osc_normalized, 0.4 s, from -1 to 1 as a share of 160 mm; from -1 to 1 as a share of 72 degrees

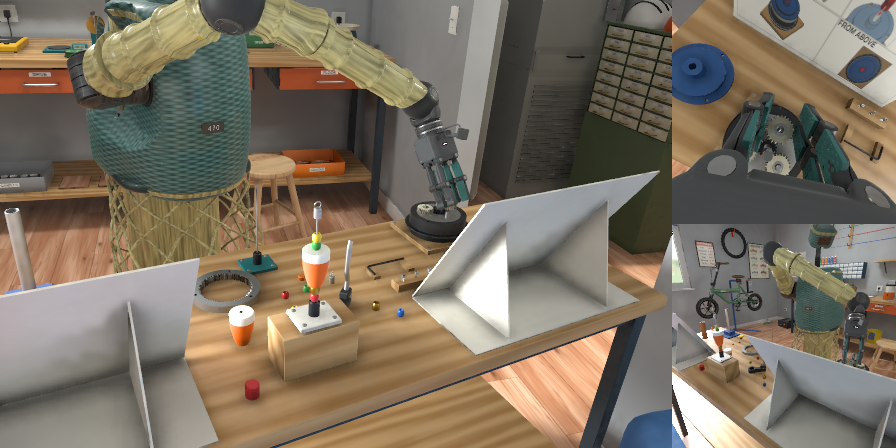R 705 349 114, 54 6 -84, 11 -99 0, 37. Camera 1502 -578 613, -72 54 -44, 58 81 5

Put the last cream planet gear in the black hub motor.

[-0.001, -0.003, -0.046, -0.005, -0.005, -0.028, 0.51]
